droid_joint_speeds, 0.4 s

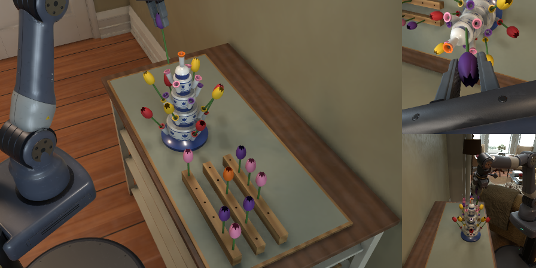R joints -6 30 52 -18 100 2, 551 -16 440, 0 -31 -95, -1 95 -31, 24. Torso joints 549. Base. Camera -223 -837 1075, 54 47 -70, 65 -76 0

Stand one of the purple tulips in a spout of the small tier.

[-0.17, 0.42, -0.14, -0.12, -0.14, 0.22, 0.80, 0.000, 0.000, 0.000, 0.000]
